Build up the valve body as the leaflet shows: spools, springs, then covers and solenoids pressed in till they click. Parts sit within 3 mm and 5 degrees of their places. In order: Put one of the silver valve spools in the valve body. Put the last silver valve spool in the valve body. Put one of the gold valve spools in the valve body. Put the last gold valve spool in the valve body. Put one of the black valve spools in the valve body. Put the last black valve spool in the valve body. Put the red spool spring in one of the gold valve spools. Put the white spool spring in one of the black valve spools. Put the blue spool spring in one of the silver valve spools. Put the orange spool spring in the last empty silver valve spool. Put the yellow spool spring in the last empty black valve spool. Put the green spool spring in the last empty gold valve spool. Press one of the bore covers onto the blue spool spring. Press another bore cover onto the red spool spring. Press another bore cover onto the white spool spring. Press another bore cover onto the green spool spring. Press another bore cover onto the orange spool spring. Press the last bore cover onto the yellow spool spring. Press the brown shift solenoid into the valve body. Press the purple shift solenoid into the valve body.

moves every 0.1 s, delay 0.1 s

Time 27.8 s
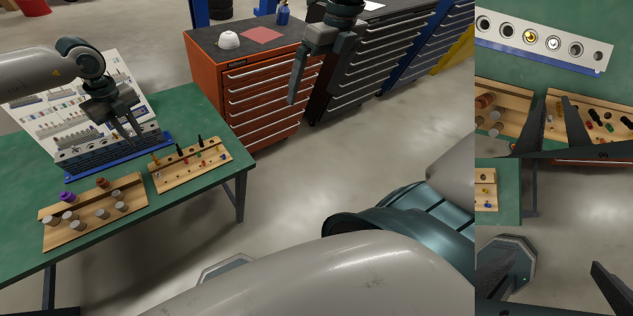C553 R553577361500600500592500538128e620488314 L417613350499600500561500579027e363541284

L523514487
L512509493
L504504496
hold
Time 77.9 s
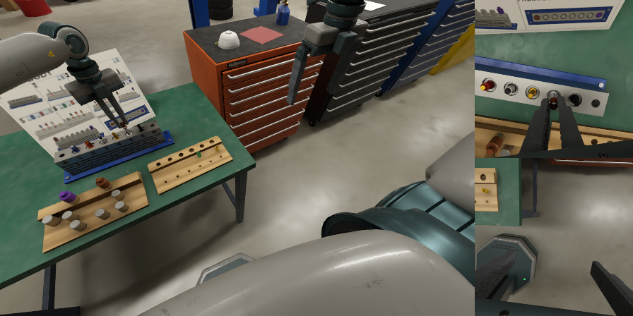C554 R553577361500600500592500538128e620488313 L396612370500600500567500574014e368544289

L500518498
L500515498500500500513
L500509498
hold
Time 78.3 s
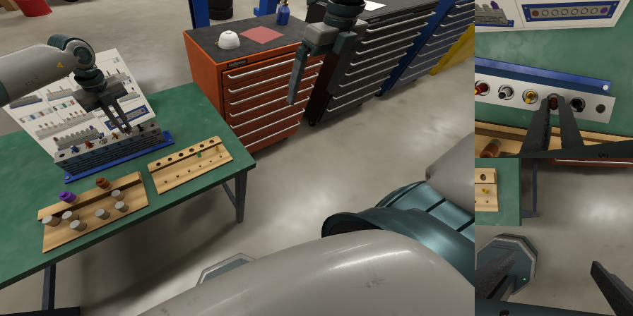C554 R553577361500600500592500538128e620488313 L396618370500600500568500574016e368548289

hold
hold
hold
L500488499e502492501
L504477499
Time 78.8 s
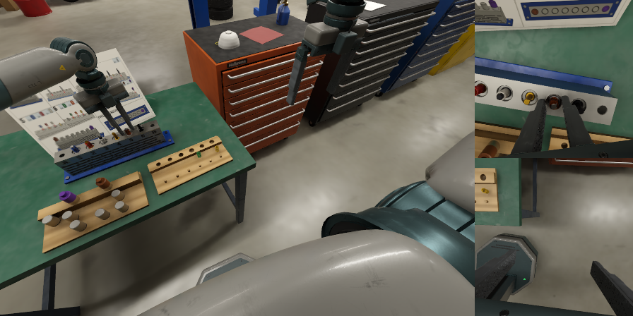C554 R553577361500600500592500538128e620488313 L396619370500600500568500574027e368548289

L522473498
L542479496
L557492495
L563504495
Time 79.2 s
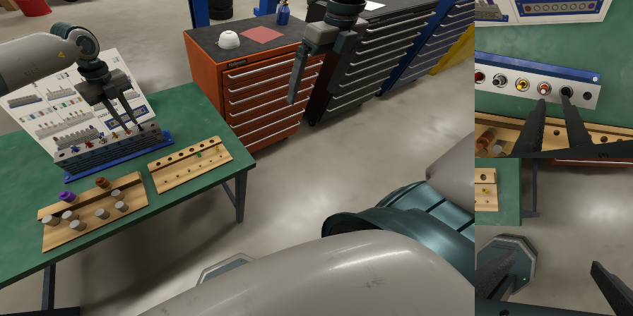C553 R553576361500600500592500538128e621488313 L406611369500600500568500574027e370543291

L565514495
L565519495
L565521495
L564521495
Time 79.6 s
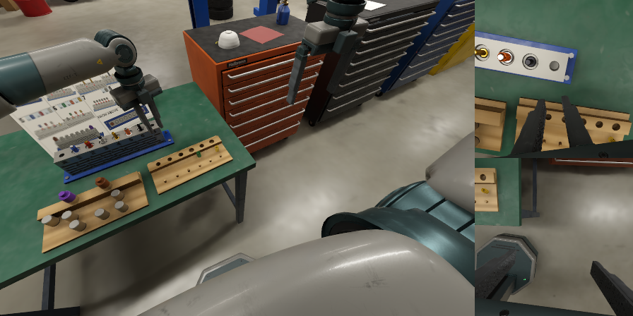C554 R553576361500600500592500538128e620488313 L428616368500600500567500574027e378545297

L564522495
L564522495
L565521495
L564520495e543512521
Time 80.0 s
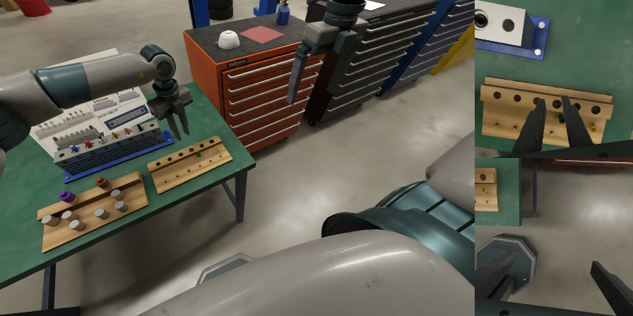C554 R552576361500600500592500538128e620488313 L451624367499600500567501574027e390549305

L562517495e542510518
L557514496e541508516
L545509496
L533505496
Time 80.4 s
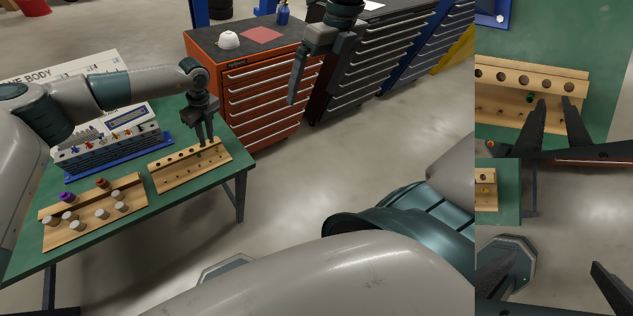C554 R552577361500600500592500538128e620487313 L472630365500600500567501574027e405553312

L518501498
L508500498
hold
hold
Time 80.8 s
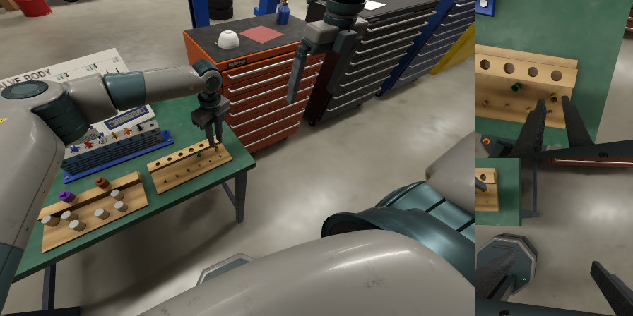C554 R552576361500600500592500538128e620487313 L479631365500600500567500574027e411553314

hold
L500507499
L500515499
L499520499
L499518499
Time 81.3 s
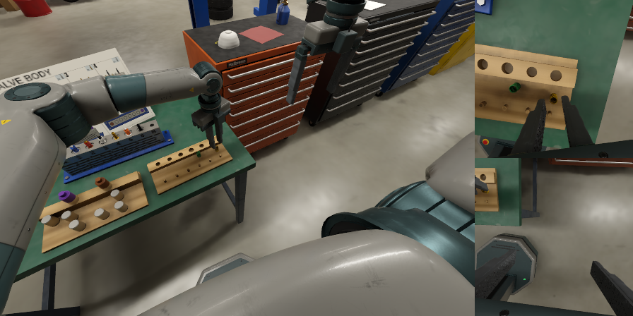C554 R552576361500600500592500538128e620487313 L479634365500600500567500574027e411555314

L499511498
L500505498
hold
L500499499500500500473
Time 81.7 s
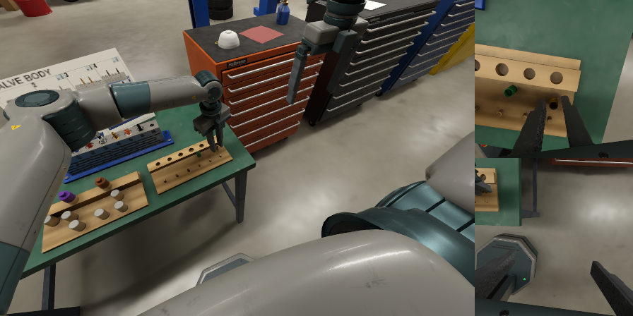C554 R552576361500600500592500538128e620487313 L479638365500600500567500574027e412558314

hold
hold
hold
hold
hold
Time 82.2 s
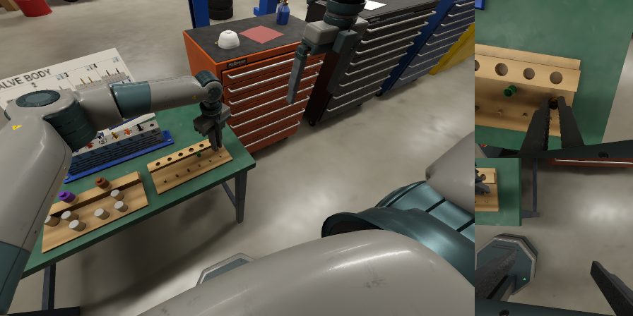C554 R552576361500600500592500538128e620487313 L479639365500600500567500574015e412558314

L498490499
L494480499
L479472501
L464470503
L451470505
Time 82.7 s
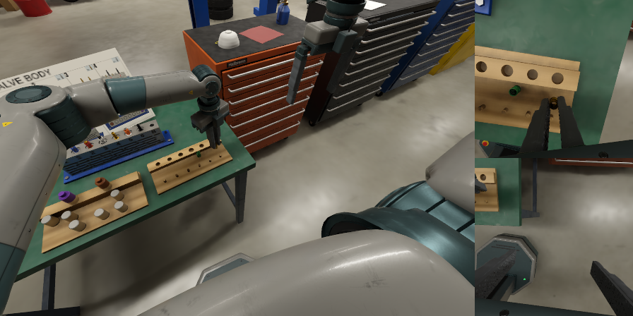C554 R552576361500600500592500538128e620487313 L477633365500600500568500574015e409555314

L445472506
L443475506
L442476506
L442477506
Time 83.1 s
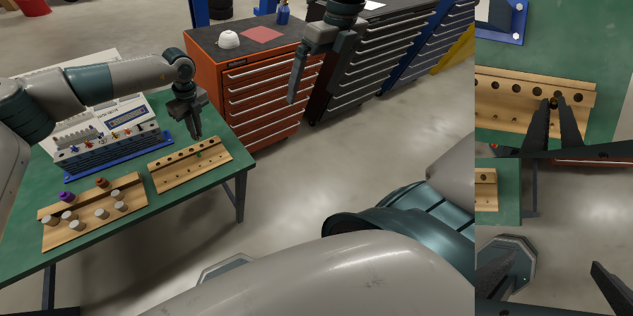C554 R552576361500600500592500538128e620487313 L461625367500600500567500574015e397549309

L442478506
L441479506
L441481507
L440482507
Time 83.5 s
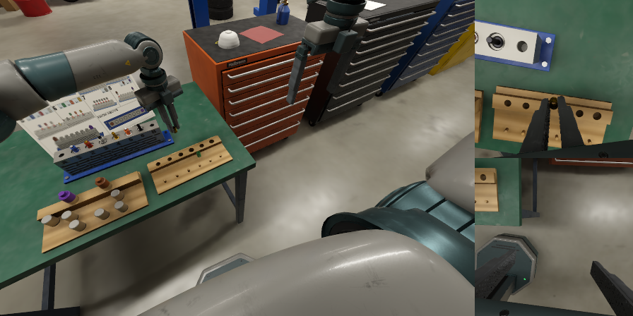C554 R552576361500600500592500538128e620488313 L438616371500600500568500574015e386545303

L440483507
L444486506
L450490505
L460496503
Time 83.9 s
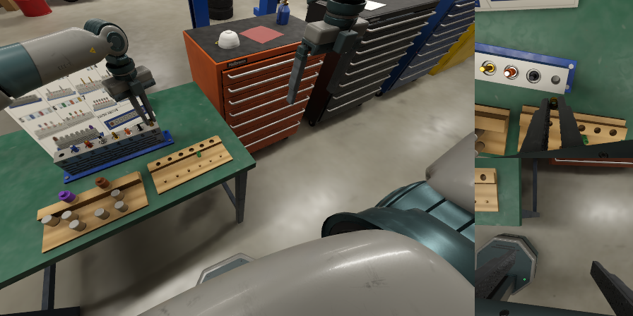C554 R553576361500600500592500538128e620488313 L420611373500600499568500574015e379543298

L471499502
L483501501
hold
hold
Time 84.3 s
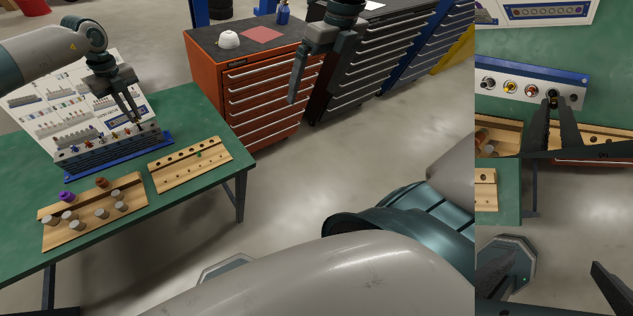C554 R553576361500600500592500538128e620488313 L407610375500600499567500574015e376543295

hold
L500503498
L500508498
L500515498
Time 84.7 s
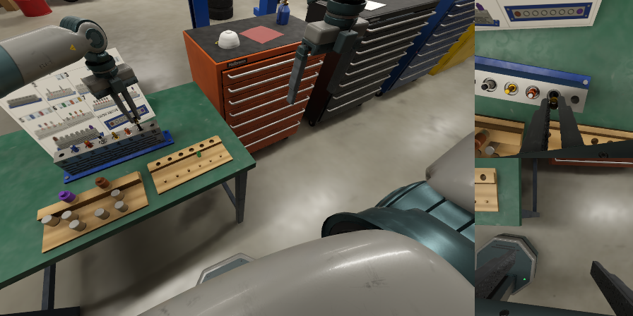C554 R553576361500600500592500538128e620488313 L406611375500600500567500574015e376543295

L500518498
L500517499
L500514499501500500513
L500509499
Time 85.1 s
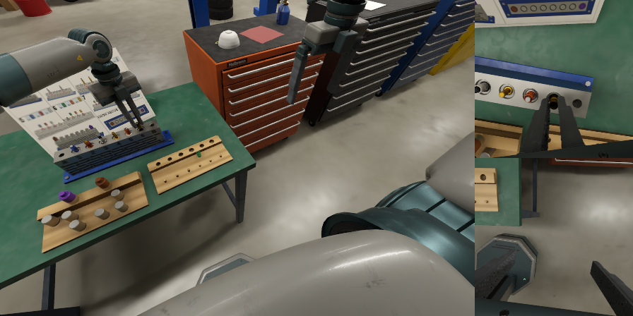C554 R553576361500600500592500538128e620488313 L406617375500600499567500574015e375546295

L499504498
hold
hold
hold
L501488498
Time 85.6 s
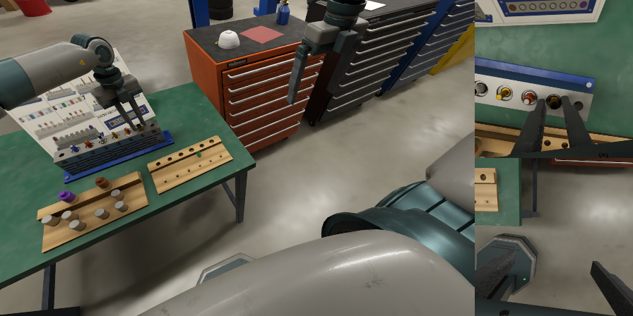C554 R553576361500600500592500538128e620488313 L406619375500600500567500574028e375548295

L506478497500501500500
L523476492500504500500
L543484485500506500500
L557495481500507500500
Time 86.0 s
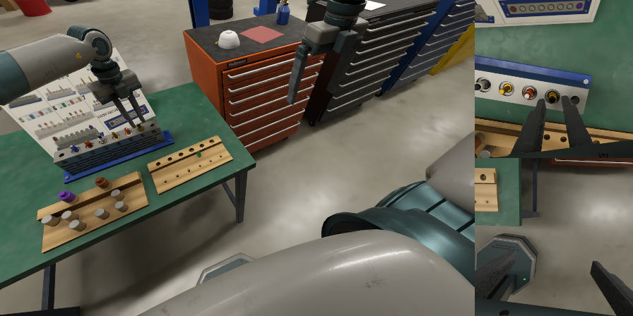C554 R553576361500600500592500538128e621488313 L409613374500600500569500573028e376545295

L563505479500508500500e515500511
L564513479500508499500
L563518479500508499500
L562521479499508499500
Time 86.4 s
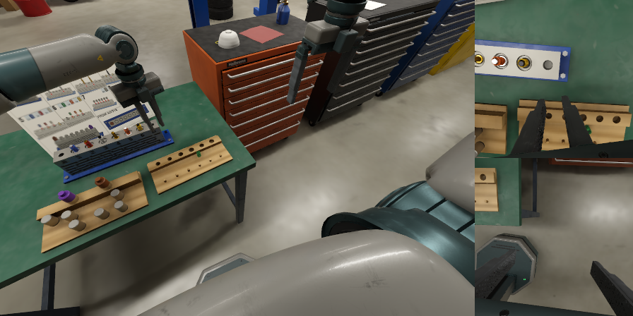C554 R553576361500600500592500538128e620487313 L430613368499600501575500566028e379543299

L560524480499508500500
L556526481500508500500
L550528483500507499500
L537526487500505499500
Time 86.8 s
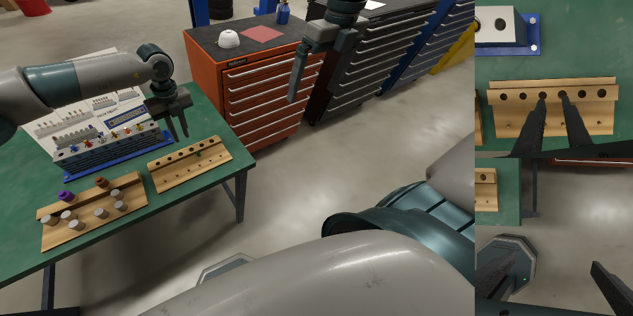C554 R552575361500600500592500538128e620487313 L451622361499600500581501558028e388548304

L524521491500504499500
L511513495
L504505497
hold
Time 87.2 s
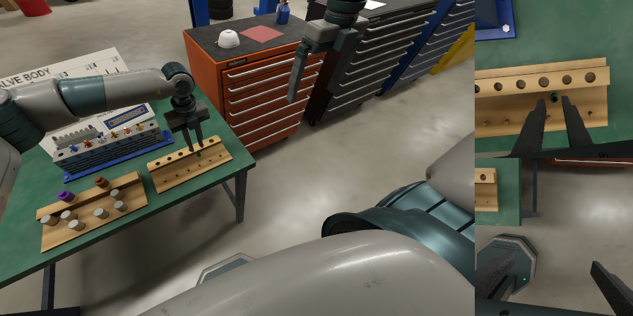C554 R552575361500600500592500538128e620487313 L461630358500600500584500554028e393553307

hold
hold
L499508499
L499516499
L499521498
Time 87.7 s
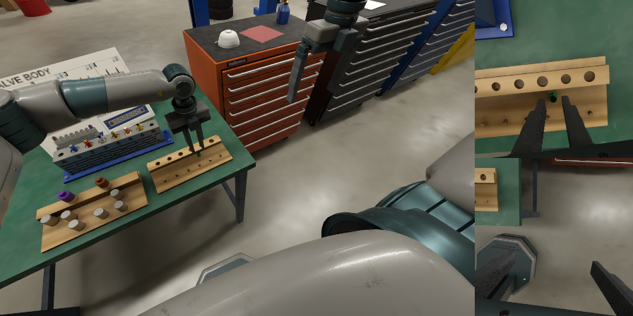C554 R552575361500600500592500538128e620487313 L462631358500600500584500554028e394553307

L499518499
L499511499
hold
hold
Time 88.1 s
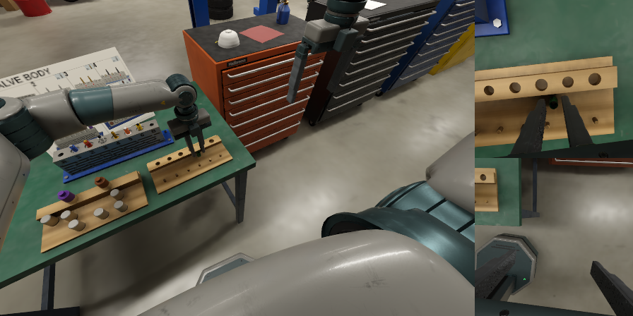C554 R552575361500600500592500538128e620487313 L462637358500600500584500554028e394557307

L500500499500500500473
hold
hold
hold
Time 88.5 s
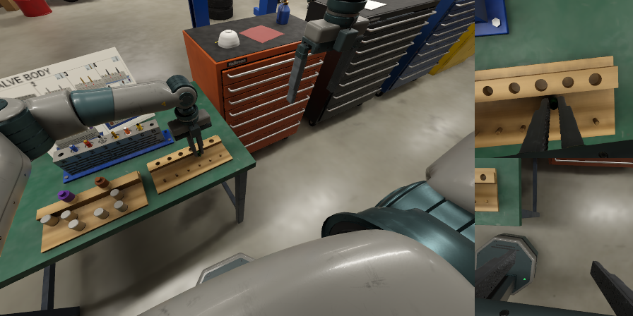C554 R552575361500600500592500538128e620487313 L462638358500600500584500554015e394558307

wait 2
L498490499
L493480499
L478472500
L463469501
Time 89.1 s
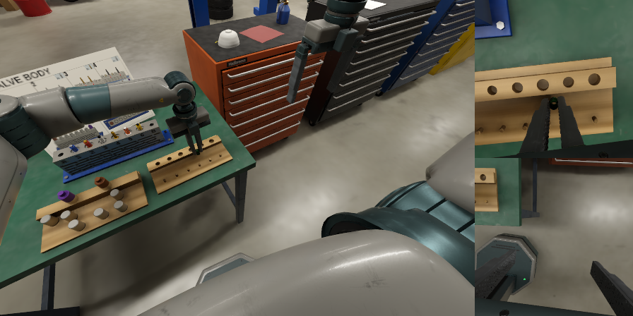C554 R552575361500600500592500538128e620487313 L460634358500600500584500554015e393556307

L450470503
L444472504
L441475504
L441476504
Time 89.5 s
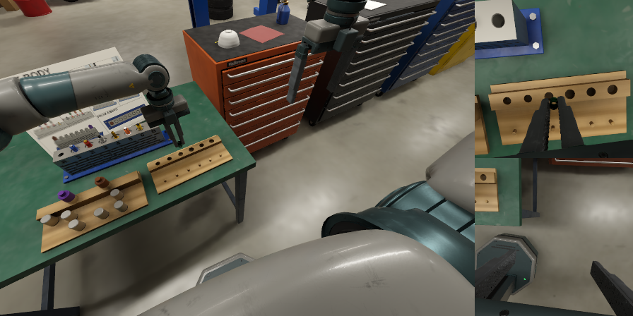C554 R552575361500600500592500538128e620487313 L446625359500600500584500554015e383550301

L442477504
L441478504e476486480
L440480503
L439481503
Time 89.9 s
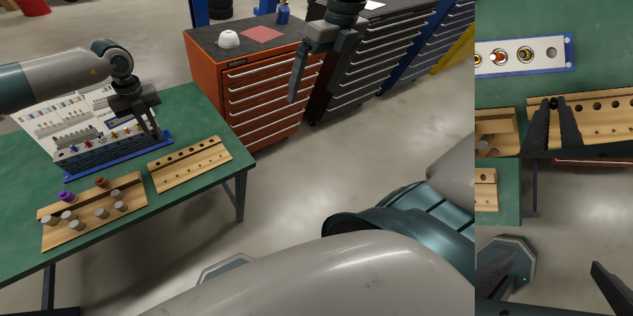C554 R553576361500600500592500538128e620488313 L423617361500600500584500554015e373546294

L439483504
L439483504
L443486504
L448490503
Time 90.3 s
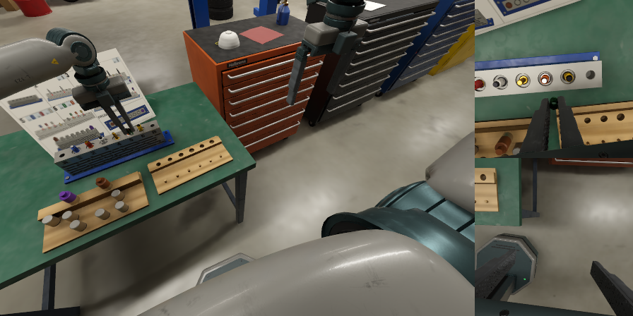C554 R553577361500600500592500538128e620488313 L402612363501600500584500554015e366543287

L459495502
L470499501
L483501500
hold
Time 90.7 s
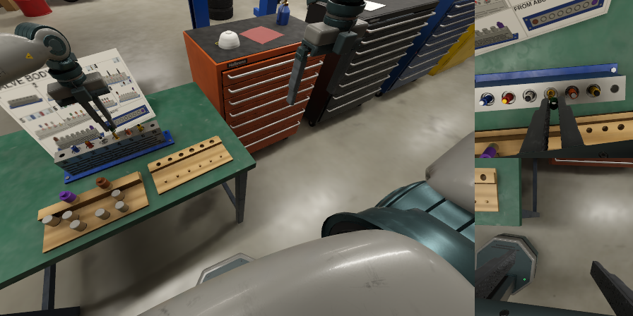C553 R553577361500600500592500538128e621488313 L388610365500600500584500554015e363543283

hold
hold
L500503499
L500508499
L500514499
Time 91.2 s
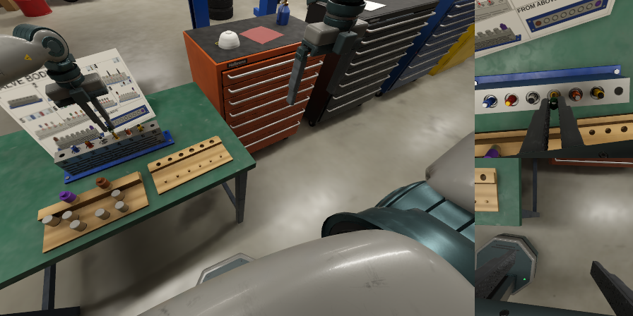C554 R553577361500600500592500538128e620488313 L387611365500600500584500554015e362543283

L500518498
L500518499
L500515499501500500513
L500509499
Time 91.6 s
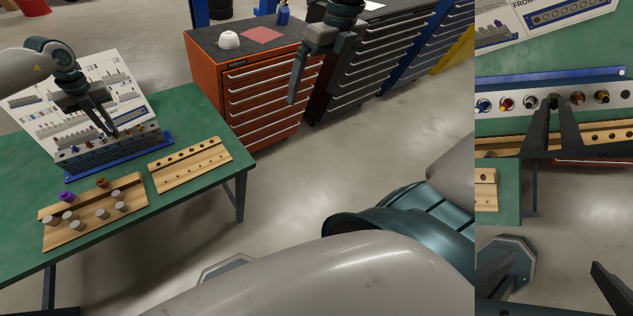C554 R553577361500600500592500538128e620488313 L387617365500600500584500554017e362546283

hold
L500500498500500500500
hold
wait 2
L500487499
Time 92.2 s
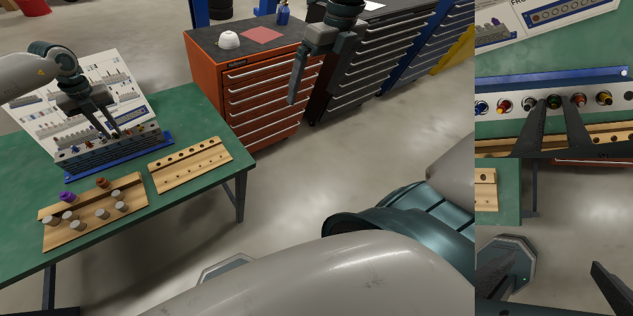C554 R553577361500600500592500538128e620488313 L387619364500600500584500554028e362548283

L501475496
L504461484
L507456469500500500511
L510458454e480478472
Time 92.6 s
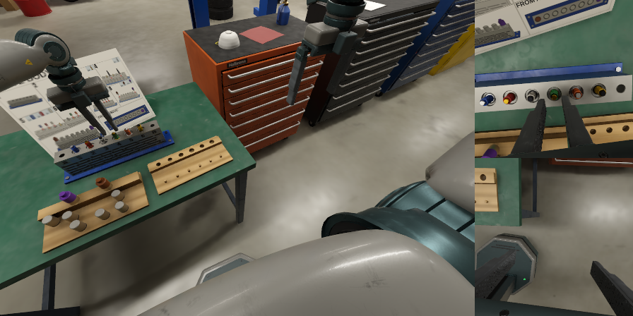C554 R553577361500600500592500538128e620488313 L388610362500600500584500554028e361544281

L513468443e477482466
L515482436e476488462
L516494434
L516508434
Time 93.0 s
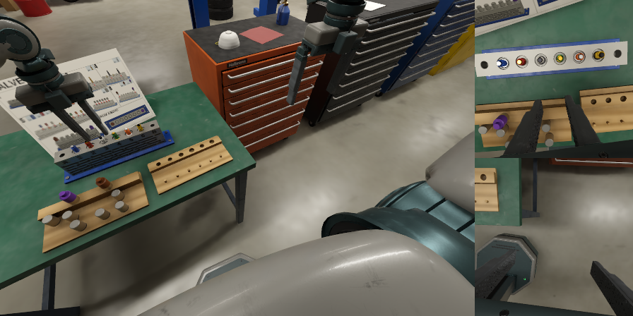C553 R553576361500600500592500538128e620488314 L392600346499600501584500554039e353537269

L515519437
L514534444
L512545452
L509553465e492526485
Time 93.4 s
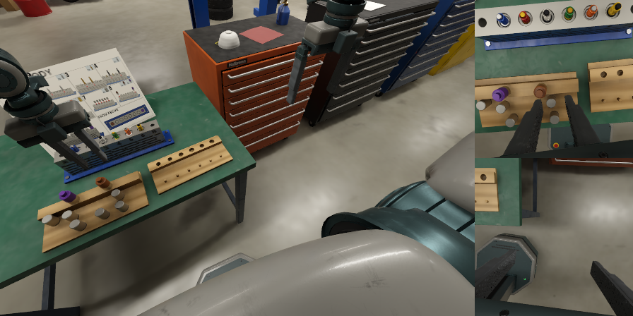C553 R553576361500600500592500538128e620488314 L397605324499600501584500554039e345540256

L506554477e494526490
L503545487e498521497
L502533493
L501519496
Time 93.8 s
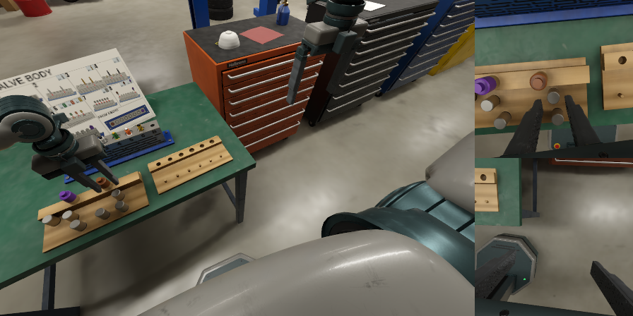C553 R553576361500600500592500538128e620488314 L399625315500600500584500554039e343549252

hold
hold
hold
L500505499
L500512498
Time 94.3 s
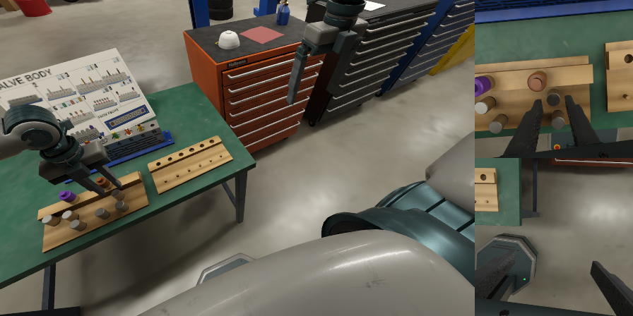C553 R553576361500600500592500538128e620488314 L399629314500600500584500554039e343551252

L500519498
L500521498
L500519498
L500515499
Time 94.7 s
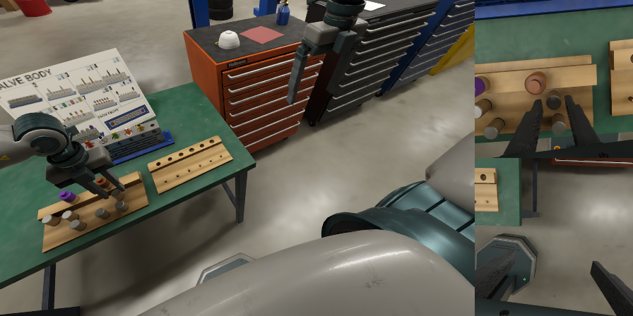C553 R553576361500600500592500538128e620488314 L400633314500600500584500554039e343554252

L500509499
hold
hold
L500500499500500500462
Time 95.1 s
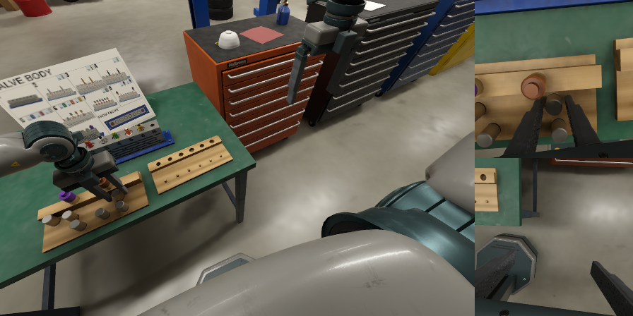C553 R553576361500600500592500538128e620488314 L399639314500600500584500554039e343557252

hold
hold
L500499499
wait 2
L500488499
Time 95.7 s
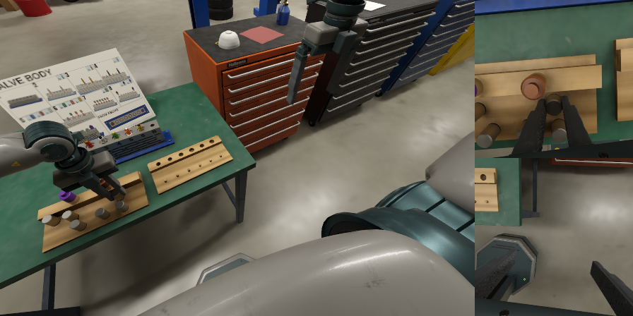C553 R553576361500600500592500538128e620488314 L399639314500600500584500554026e343557252

L500475499
L499458501501497500500
L497446502500494500500
L490440507500492500500e500468499
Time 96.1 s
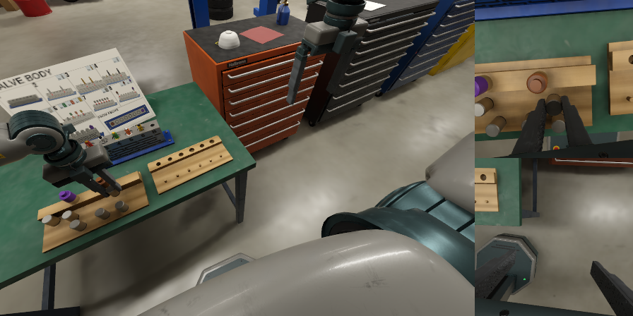C553 R553576361500600500592500538128e620488314 L399629314500600500583500555026e343553251

L482441514499490500500
L471451524499488500500
L462464532500488500500
L454479537500488500500
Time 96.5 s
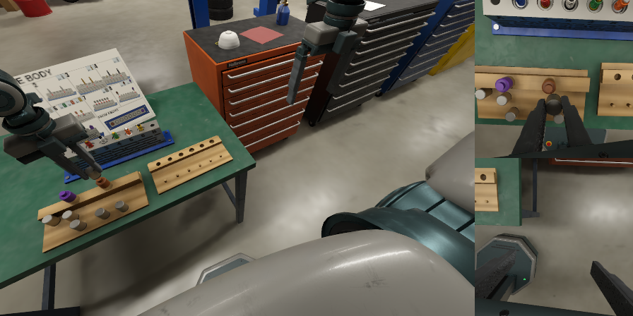C553 R553576361500600500592500538128e620488314 L394612319500600500577500564026e342543251

L450490540501488501500
L449499541501488501500
L449505541501488501500e509502521
L452508539501488501500e510503522
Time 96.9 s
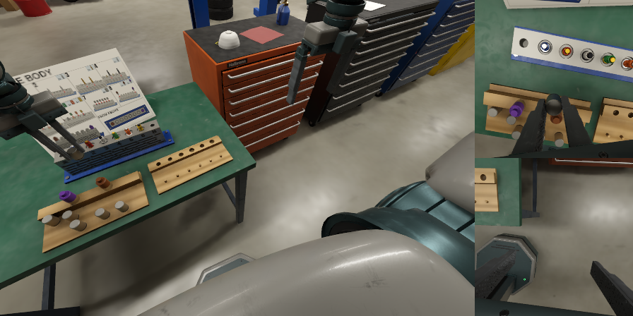C553 R553576361500600500592500538128e620488314 L375607335501600499565500576026e344542254

L456509535501489502500e511503523
L465507528501492502500
L474505520501494502500
L485502511
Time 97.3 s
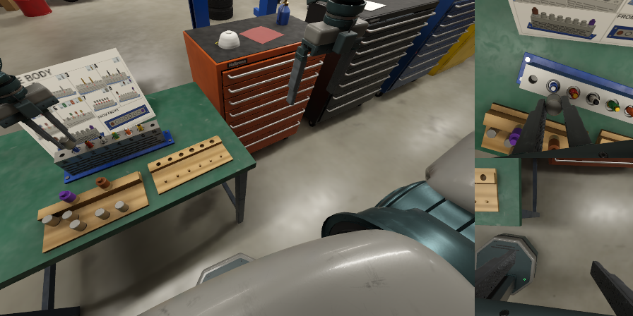C554 R553576361500600500592500538128e621488313 L361609347501600499556500583026e348542262

hold
hold
hold
hold
